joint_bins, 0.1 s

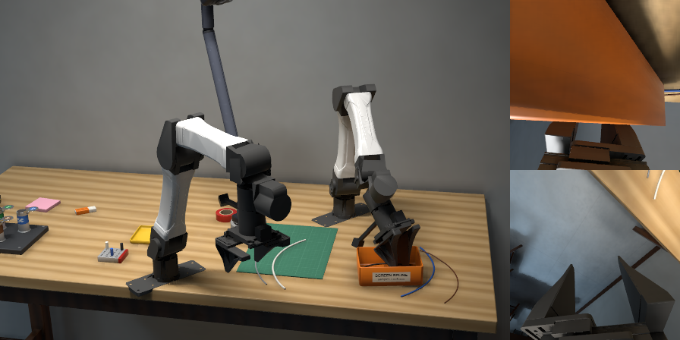R joints 3 18 76 86 90 3, 366 -279 156, 1 0 -100, 0 100 0, 75. L joints 28 8 127 0 107 17, 440 138 34, 73 -7 -68, 8 100 -1, 32. Camera 1642 -1156 952, -76 55 -35, 59 81 -3

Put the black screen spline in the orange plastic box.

128 128 128 128 128 128 255 128 122 139 110 128 121 109
